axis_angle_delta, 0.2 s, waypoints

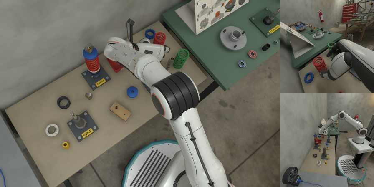R 537 -486 124, 17 -67 -72, -97 -24 -1, 46, tips 22 20 177, 22 113 178, 9 62 105, -14 57 94, -30 55 85. Camera 343 91 1092, 11 -31 -94, -82 -56 9

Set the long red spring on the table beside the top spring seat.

position: -0.1 -1.1 -1.3; thumb: 0.0 0.0 0.0; index: 0.0 0.0 0.0; middle: 0.0 0.0 0.0; ring: 0.0 0.0 -0.1; little: 0.1 0.0 0.0
